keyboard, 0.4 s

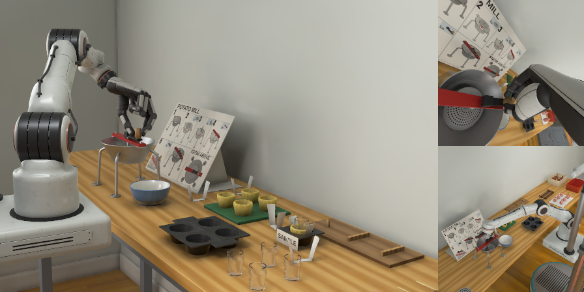R -273 359 1989, 14 92 -36, 99 -11 11, 15, tips 22 47 176, 34 82 178, 9 85 178, -15 61 79, -31 60 72. Base. Camera 576, 0 20 98, 100 -2 0

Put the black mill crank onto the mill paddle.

> a3 f1 s2 e4 x15 thumb 0 -5 2 index 0 2 1 middle 0 2 1
